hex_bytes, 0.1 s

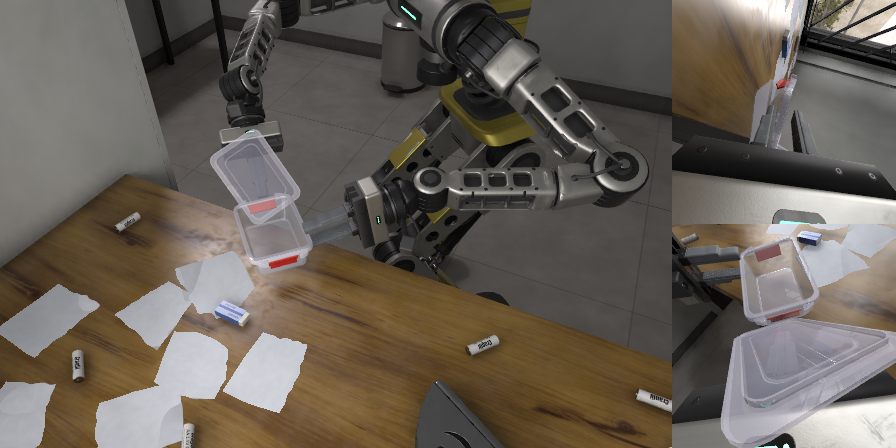R -153 606 771, 20 64 -74, -96 0 -26, 0. L -55 593 639, -94 18 -29, -17 -98 -6, 22. Camera 1007, -2 67 74, 100 3 0

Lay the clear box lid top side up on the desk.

800800800800800800FFF7F97EA782800800800CBB
